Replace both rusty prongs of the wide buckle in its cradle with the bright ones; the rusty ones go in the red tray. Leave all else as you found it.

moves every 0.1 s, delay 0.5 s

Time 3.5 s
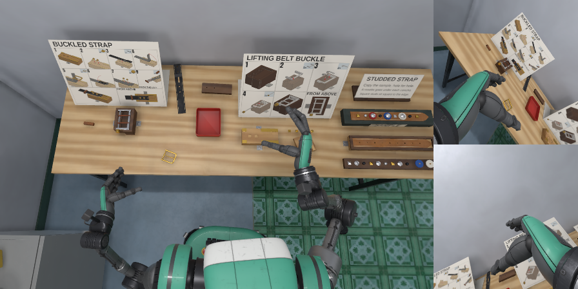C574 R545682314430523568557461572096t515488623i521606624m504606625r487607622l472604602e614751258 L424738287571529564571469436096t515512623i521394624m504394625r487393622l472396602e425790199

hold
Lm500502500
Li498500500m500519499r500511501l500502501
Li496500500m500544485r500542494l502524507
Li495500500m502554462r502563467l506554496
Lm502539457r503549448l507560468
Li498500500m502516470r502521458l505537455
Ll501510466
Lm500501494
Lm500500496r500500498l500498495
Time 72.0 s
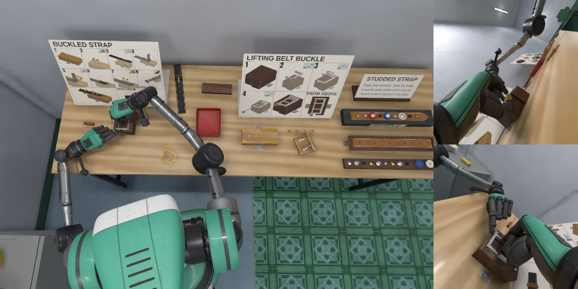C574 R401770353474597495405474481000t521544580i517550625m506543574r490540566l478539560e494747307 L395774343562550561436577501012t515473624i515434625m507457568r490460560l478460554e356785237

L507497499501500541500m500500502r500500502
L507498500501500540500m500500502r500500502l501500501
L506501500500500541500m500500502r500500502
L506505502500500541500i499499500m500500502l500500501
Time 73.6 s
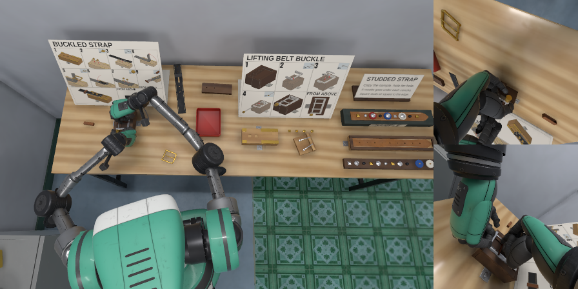C574 R401770353474597495405474481000t521544580i517550625m506543574r490540566l478539560e494747307 L397774343441551562435424501015t515474624i515432625m506457574r490460566l478461559e351756267

L500500501t501495500i500504500
L499500501t500495500i500505500
Ri499503500 Lt500495500i500505500
Ri499503500 Lt500496499i500505499
Ri499504500 Lt502481493i503518493m500500498r500500498l501500498
L500500501500500498500t503474490i505524490m500500497r500500497
L498498501499500484500t503472488i505526488m500500497l501500497
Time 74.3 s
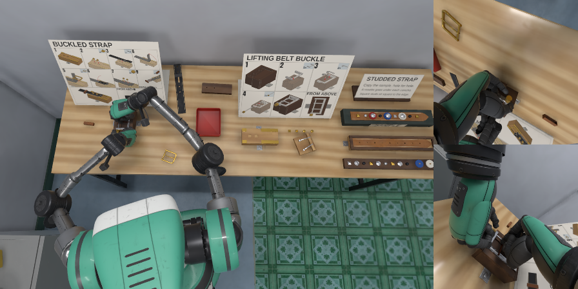C574 R401770353474597495405474481000t521544580i517550625m506543574r490540566l478539560e494747307 L398774343441552562434425501010t515471624i515435625m506457574r490460566l478461559e351757267

L496497500499500469500t504468485i506529485m500500497r500500497
L494496500499500461500t503469486i505527487m500500497r500500497l500500498
L493497500499500459500t503473489i505524489m500500497l500500498
L493498500499500458500t503477491i504521491m500500497r500500497l500500498
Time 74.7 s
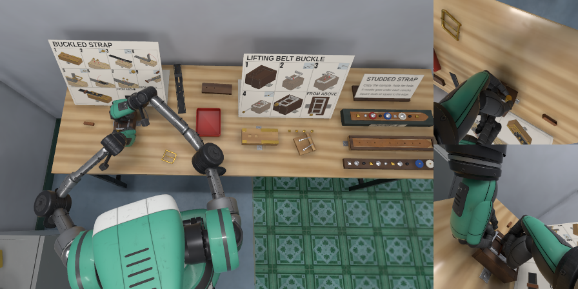C574 R401770353474597495405474481000t521544580i517550625m506543574r490540566l478539560e494747307 L397774343442552562434425500002t515466624i516441624m507457572r490460564l479461558e351757267

L493499500500500459500t503482493i503517493m500500497l500499498
L493500501500500459500t502487495i502513495m500500497r499499497l500499498
Ri499504501 L493501501499500459500t502490497i502510497m500500497l500499498
L492502501499500459500t501491497i501508497r500499498l500499498
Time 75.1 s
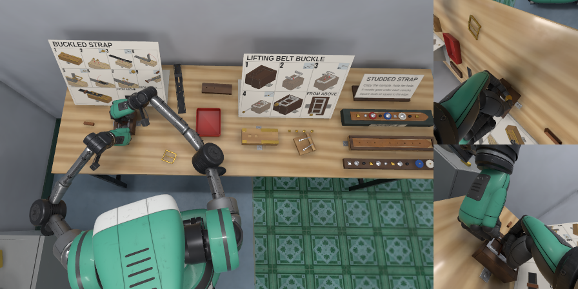C574 R401770353474597495405474481000t521544580i517550625m506543574r490540566l478539560e494747307 L397773343468572562409459501001t515465624i516441625m507456569r491460561l479460556e344760255

Ri499505501 L493504501499500459500t502490497i502510497m500499498
L493505500500500459500r500499499l500499499
L494505500500499461500t503485495i503515494
L497504500500499475500i502516494r499498499
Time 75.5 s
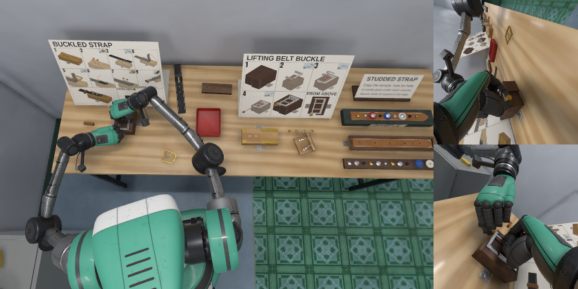C574 R401770353474597495405474481000t521544580i517550625m506543574r490540566l478539560e494747307 L396773343513578561401516502002t515466624i516441625m507456565r490459558l479459553e342768242

L499502500500500490500t503485495i502517493
Lt503488496i502514495
Lt502493498i501509497
Lt502494499i501507498
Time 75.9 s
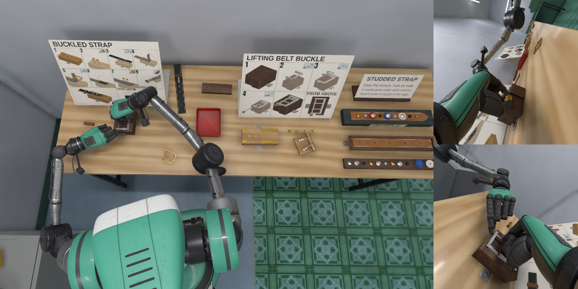C574 R401770353474597495405474481000t521544580i517551625m506543574r490540566l478539560e494747307 L394774343557555561430572501002t515465623i517440625m507455563r490458556l478458551e352782236

Lt500498499i500503499
Lt500500499i500499500
Lt500501500
Lt500502500i500499500
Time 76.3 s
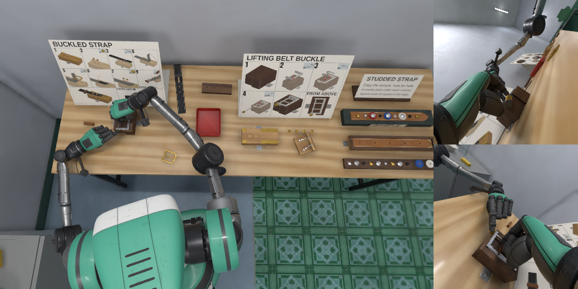C574 R401770353474597495405474481000t521544580i517550625m506543574r490540566l478539560e494747307 L394774343562549561437578501003t515466624i516439625m507455563r490457556l478458551e355785236

L500500501t500502500i500498500
Lt501505500i500496500m500500502r500501501l500501501
Lt501505501i500495500r500501502l500500503
Lt500505501m500501507r500502506l500501504
Lm499500506r500501504l501502506
Ri499504501 L501500500500500502500m499500506r501503504
L502498499500500516500t500501500m500500502r500502503l500500502
L504496498500500531500m500500502r500501503l500500502
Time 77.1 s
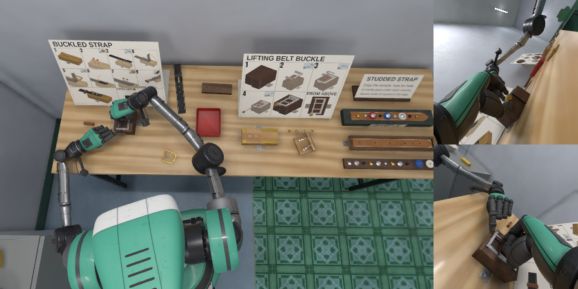C574 R401770353474597495405474481000t521544580i517550625m506543574r490540566l478539560e494747307 L394774343562549561437578501012t515472624i516433625m507455565r490458558l478458553e355785236

Ri499503500 L505495498500500539500m500500502
L506496498500500541500m500500502
L506497499501500541500m500500502r500499501l501501501
L506498499501500541500r500499501
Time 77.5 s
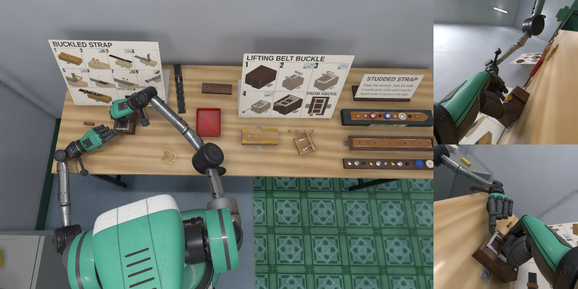C574 R401770353474597495405474481000t521544580i517551625m506543574r490540566l478539560e494747307 L395774343558554561431572501015t515474624i516432625m506456571r490461563l478460558e353783236

Ri500503500 L507499499501500540500r500499501
L507502501500500540500
L507502502501500540500
Ri499503500 L506501502501500541500i499500500
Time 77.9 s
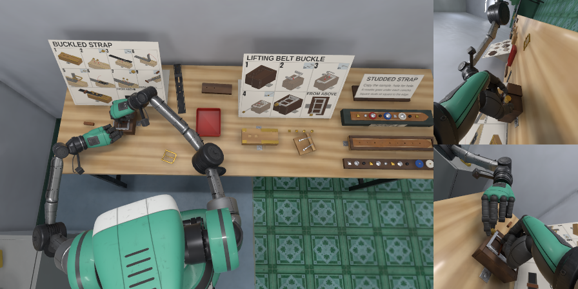C574 R401770353474597495405474481000t521544580i517550625m506543574r490540566l478539560e494747307 L396773342514578562401516502015t515474624i516432625m506456574r490460565l479461560e342768241

L506502502501500541500
L507502501501500538500
Ri499504500 L505502501501500525500
L502501500500500510500
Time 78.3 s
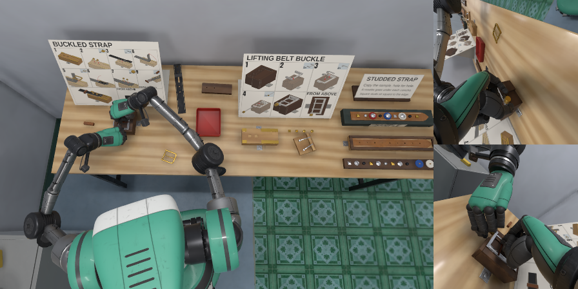C574 R401770353474597495405474481000t521544580i517550625m506543574r490540566l478539560e494747307 L397774342475574562406467502014t515474624i516432625m506456574r490460566l479461560e343760254

hold
hold
hold
hold
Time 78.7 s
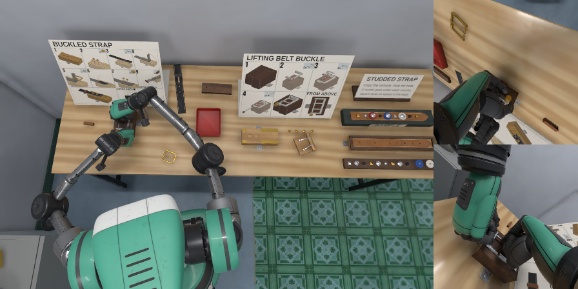C574 R401770353474597495405474481000t521544580i517550625m506543574r490540566l478539560e494747307 L398774343441551563434425500015t515474624i515432625m506456574r490460566l479461560e350756267

L501501501
hold
Ri499504501
hold
Ri499506501
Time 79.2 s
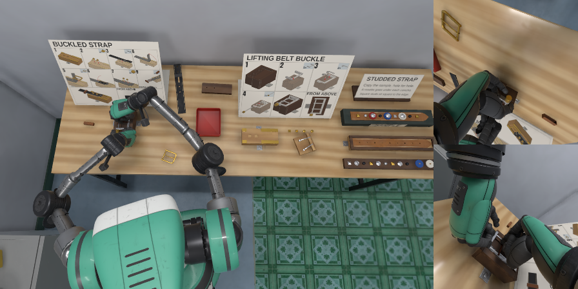C574 R401770353474597495405474481000t521544580i517550625m506543574r490540566l478539560e494747307 L398774343441552563434425501015t515474624i515432625m506456574r490460566l479461560e351756267

Ri499505501
Lt500495500i500504500
L500500501
Lt500495500i500505500
L499500501t500496500i500505500
Lt501489497i502511497m500500499r500500499l500500499
Lt503474489i505525489m500500497r500500497l500500497
L499499501500500491500t503471486i505527486l501500497
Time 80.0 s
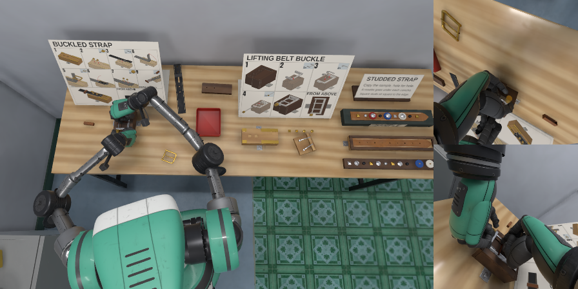C574 R401770353474597495405474481000t521544580i517550625m506543574r490540566l478539560e494747307 L398774343441552563434425501010t515470624i515435625m506456574r490460566l479461560e351756267

L497498500499500476500t503476490i504522490m500500497r500500497l501499497
L495497500499500464500t503471487i505526487m500500497r500500497l501499497
Ri499504501 L493498500499500460500t504471486i504528485m500500497
L493499500499500459500t504473488i502526487m500500497r500500497l500500498
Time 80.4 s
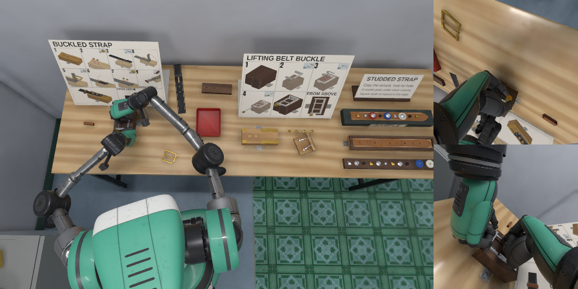C574 R401770353474597495405474481000t521544580i517550625m506543574r490540566l478539560e494747307 L397774343442552563434425501002t515466624i516441624m506456573r490460564l479461559e351756267

Ri499504500 L493499500499500458500t505476490i504523489m500500497l500500498
Ri499502500 L492499500499500458500t505478491i503521490m500500497r500499497l500500498
L492501501499500459500t505479492i504519492m500500497l500499498
Ri499503500 L493502501499500459500t504481493i501518492m500500497
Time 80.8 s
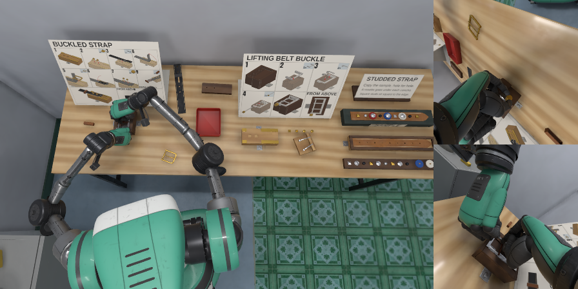C574 R401770353474597495405474481000t521544580i517551625m506543574r490540566l478539560e494747307 L397773343473574562406465501001t514465623i517441624m506456568r490460560l479460555e344759257

L493504501500500459500t504482493i496515493m500499498r499499499l500499499
L494504503500499459500t506482494i499514494l500499499
L493504505500499459500t507483495i502514495r500499499
L495504505500499467500t507484495i502513495r500499499
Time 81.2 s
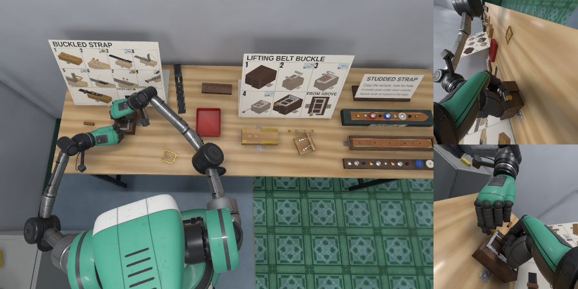C574 R401770353474597495405474481000t521544580i517550625m506543574r490540566l478539560e494747307 L395773343519577561403523501000t512463622i522446623m506456564r490459557l479460552e341766243

L497503505500499482500t506487496i500510496r500499499
Lt505492498i499506498
Lt504495499i498503499
Lt505497499i499501499
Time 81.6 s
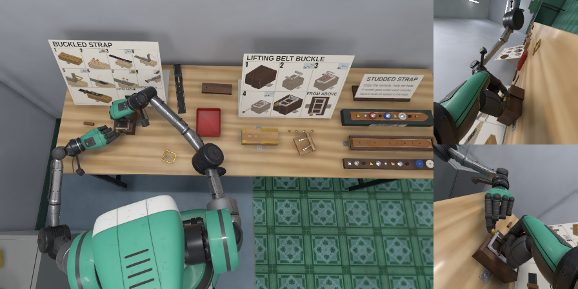C574 R401770353474597496405474481000t521544580i517550625m506543574r490540566l478539560e494747307 L395774342554558560426567502000t510463623i518445624m506455563r490458556l478459551e350780236

Lt505498499i499499500m500500501r500500501l500500501
Ri499504501 Lt504502500i498495501m500500502r500502503l501502502
Lt502507501i498490502m500500506r500502505l500501504
Lt501509501i498488502m500501506r500502508l501502506
